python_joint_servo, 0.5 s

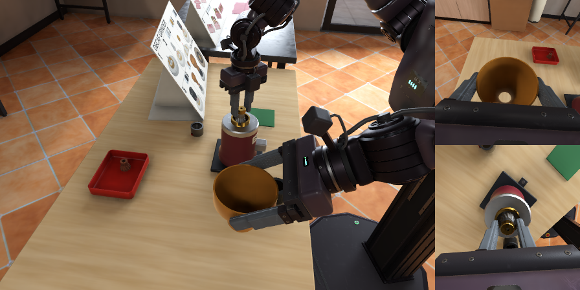R joints 130 21 -130 92 -65 36 41, 525 -131 179, 0 0 -100, -90 -44 0, 31. L joints 121 70 -108 117 -46 -14 -62, 604 229 284, 79 -25 -56, -29 -96 0, 94. Torso joints 661. Base. Camera 693 513 641, -12 -74 -67, -99 15 2
right.servo_j([2.269, 0.360, -2.266, 1.613, -1.135, 0.627, 0.711])
right.gripper.move(0.031)
left.servo_j([2.119, 1.230, -1.892, 2.051, -0.803, -0.241, -1.087])
left.gripper.move(0.094)
torso.move(0.661)
base.move(0.000, 0.000, 0.000)

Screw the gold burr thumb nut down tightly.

right.servo_j([2.273, 0.355, -2.271, 1.614, -1.132, 0.628, -0.470])
left.servo_j([2.119, 1.231, -1.892, 2.052, -0.803, -0.241, -1.087])
left.gripper.move(0.088)
